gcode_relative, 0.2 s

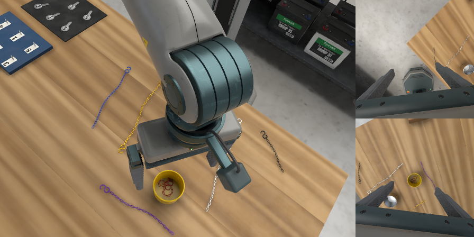R 677 -454 170, 0 0 -100, 7 -100 0, 128. L 657 -29 251, 0 0 -100, 0 -100 0, 128. Camera 821 -548 638, -45 23 -86, 27 96 11

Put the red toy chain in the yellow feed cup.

M2
